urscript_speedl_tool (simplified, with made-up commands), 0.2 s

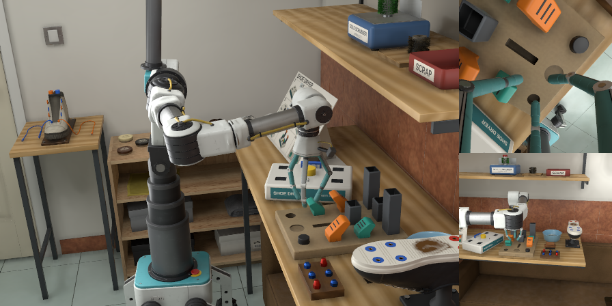R 182 781 1518, -3 100 0, -97 -3 -24, 45, tips 0 -29 199, 25 14 199, -25 14 199. Base. Camera 888, -2 38 92, 100 5 0

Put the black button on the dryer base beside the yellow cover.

speedl(in_tool([0.205, 0.084, 0.092, 0.07, 0.00, 0.20]), a=5)
rq_move(189)
set_thumb([0.000, 0.000, 0.000])
set_index([0.000, 0.000, 0.000])
set_middle([0.000, 0.000, 0.000])
set_base([0.000, 0.000, 0.00])
